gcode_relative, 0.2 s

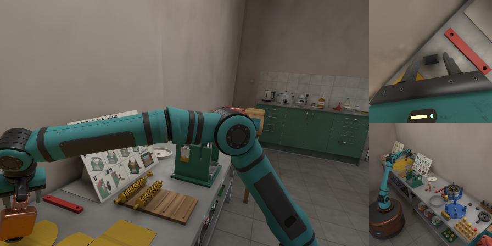R 939 375 49, 37 -26 -89, -58 -81 0, 60. Base. Camera 333 782 455, 28 -94 -21, -95 -30 8

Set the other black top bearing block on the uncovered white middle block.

G91 G1 X-0.4 Y0.2 Z-16.1
